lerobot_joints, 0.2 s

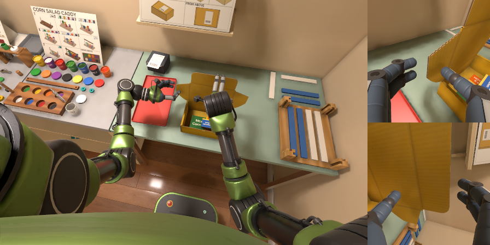R joints -30 6 116 -14 -97 26, 598 -25 275, 93 -1 -37, 37 0 93, 95, tips 0 -56 146, 12 55 147, -12 56 147. L joints 18 14 76 74 -101 10, 636 177 175, 70 -62 -34, -66 -75 0, 40, tips 0 29 145, 12 -28 146, -12 -27 146. Torso joints 755. Base. Camera 96 14 891, 45 10 -89, 21 -98 0
{"right_j1.pos": -30.4, "right_j2.pos": 5.9, "right_j3.pos": 115.6, "right_j4.pos": -14.1, "right_j5.pos": -96.6, "right_j6.pos": 26.1, "right_grip.pos": 75, "right_thumb_x.pos": 0.0, "right_thumb_y.pos": -56.3, "right_thumb_z.pos": 145.7, "right_index_x.pos": 11.5, "right_index_y.pos": 55.3, "right_index_z.pos": 147.1, "right_middle_x.pos": -11.5, "right_middle_y.pos": 55.5, "right_middle_z.pos": 146.9, "left_j1.pos": 18.5, "left_j2.pos": 13.8, "left_j3.pos": 76.1, "left_j4.pos": 74.4, "left_j5.pos": -101.3, "left_j6.pos": 9.5, "left_grip.pos": 31, "left_thumb_x.pos": 0.0, "left_thumb_y.pos": 28.9, "left_thumb_z.pos": 145.3, "left_index_x.pos": 11.5, "left_index_y.pos": -28.0, "left_index_z.pos": 146.3, "left_middle_x.pos": -11.5, "left_middle_y.pos": -27.5, "left_middle_z.pos": 146.2, "t1.pos": 754.6, "forward.pos": 0.0, "left.pos": 0.0, "turn_left.pos": 0.0}

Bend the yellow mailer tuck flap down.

{"right_j1.pos": -29.0, "right_j2.pos": 8.2, "right_j3.pos": 113.2, "right_j4.pos": -12.6, "right_j5.pos": -97.6, "right_j6.pos": 24.9, "right_grip.pos": 75, "right_thumb_x.pos": 0.0, "right_thumb_y.pos": -56.6, "right_thumb_z.pos": 145.6, "right_index_x.pos": 11.5, "right_index_y.pos": 55.7, "right_index_z.pos": 147.1, "right_middle_x.pos": -11.5, "right_middle_y.pos": 55.9, "right_middle_z.pos": 146.9, "left_j1.pos": 18.4, "left_j2.pos": 13.8, "left_j3.pos": 76.0, "left_j4.pos": 74.3, "left_j5.pos": -101.3, "left_j6.pos": 9.5, "left_grip.pos": 31, "left_thumb_x.pos": 0.0, "left_thumb_y.pos": 28.7, "left_thumb_z.pos": 145.4, "left_index_x.pos": 11.5, "left_index_y.pos": -27.5, "left_index_z.pos": 146.2, "left_middle_x.pos": -11.5, "left_middle_y.pos": -28.0, "left_middle_z.pos": 146.2, "t1.pos": 754.6, "forward.pos": 0.1, "left.pos": 0.1, "turn_left.pos": 0.0}
